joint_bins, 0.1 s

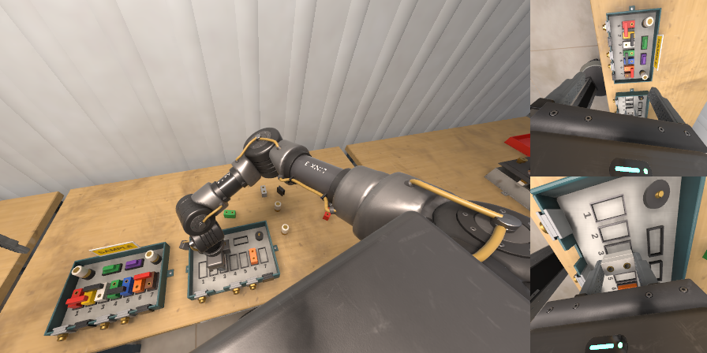R joints 75 -3 -112 96 -71 -17 114, 379 -2 72, -1 -1 -100, 97 -26 0, 49. L joints 132 52 -127 124 -74 19 -147, 429 371 372, 0 0 -100, 84 -54 0, 110. Torso joints 913. Base. Head -28 49. Camera 118 -36 757, 58 -32 -75, -48 -88 0

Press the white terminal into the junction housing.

127 127 128 126 128 127 127 91 128 129 128 128 128 128 128 255 128 128 128 128 128 128
